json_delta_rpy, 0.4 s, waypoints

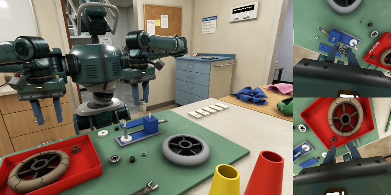R 427 -259 154, -1 -1 -100, -26 -97 1, 42. L 465 37 163, 0 0 -100, 19 -98 0, 32. Base. Camera 970 -215 360, -83 46 -31, 49 87 -5

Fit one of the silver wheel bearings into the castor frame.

{"right": {"position": {"x": 0.3, "y": -0.5, "z": -0.1}, "rotation": {"roll": -0.1, "pitch": 0.0, "yaw": -0.1}}, "left": {"position": {"x": -1.7, "y": -68.0, "z": 8.0}, "rotation": {"roll": -0.3, "pitch": -0.1, "yaw": -10.1}, "grip": 0.00}, "base": {"forward": 0.1, "left": 0.5, "turn_left": 0.0}}
